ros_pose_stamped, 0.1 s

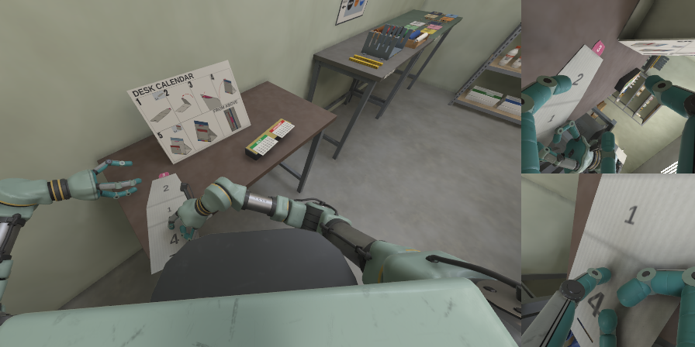R 328 267 9, -10 76 -64, 9 -63 -77, 13, tips 0 -5 149, 17 9 108, -16 9 108. L 477 414 89, 52 -72 -47, 84 31 44, 92, tips 0 54 147, 47 -27 147, -47 -27 147. Base. Camera 98 -2 585, 60 -4 -80, -7 -100 0
right_pose: {position: {x: 0.3285, y: 0.2669, z: 0.0091}, orientation: {x: -0.903, y: -0.060, z: 0.026, w: 0.424}}
right_gripper: {position: 0.0125}
right_thumb: {thumb_x: 0.0000, thumb_y: -0.0048, thumb_z: 0.1493}
right_index: {index_x: 0.0167, index_y: 0.0093, index_z: 0.1085}
right_middle: {middle_x: -0.0165, middle_y: 0.0092, middle_z: 0.1081}
left_pose: {position: {x: 0.4773, y: 0.4141, z: 0.0893}, orientation: {x: 0.576, y: 0.634, z: -0.108, w: 0.505}}
left_gripper: {position: 0.0916}
left_thumb: {thumb_x: 0.0000, thumb_y: 0.0539, thumb_z: 0.1471}
left_index: {index_x: 0.0466, index_y: -0.0268, index_z: 0.1466}
left_middle: {middle_x: -0.0466, middle_y: -0.0268, middle_z: 0.1466}
base: {forward: 0.0000, left: 0.0000, turn_left: 0.000}

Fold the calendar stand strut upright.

right_pose: {position: {x: 0.3414, y: 0.2526, z: 0.0066}, orientation: {x: -0.900, y: -0.113, z: 0.052, w: 0.418}}
right_gripper: {position: 0.0112}
right_thumb: {thumb_x: 0.0000, thumb_y: 0.0029, thumb_z: 0.1454}
right_index: {index_x: 0.0168, index_y: 0.0095, index_z: 0.1085}
right_middle: {middle_x: -0.0165, middle_y: 0.0094, middle_z: 0.1081}
left_pose: {position: {x: 0.4773, y: 0.4141, z: 0.0891}, orientation: {x: 0.575, y: 0.634, z: -0.108, w: 0.505}}
left_gripper: {position: 0.0913}
left_thumb: {thumb_x: 0.0000, thumb_y: 0.0538, thumb_z: 0.1471}
left_index: {index_x: 0.0465, index_y: -0.0269, index_z: 0.1462}
left_middle: {middle_x: -0.0465, middle_y: -0.0269, middle_z: 0.1462}
base: {forward: 0.0001, left: -0.0002, turn_left: 0.000}
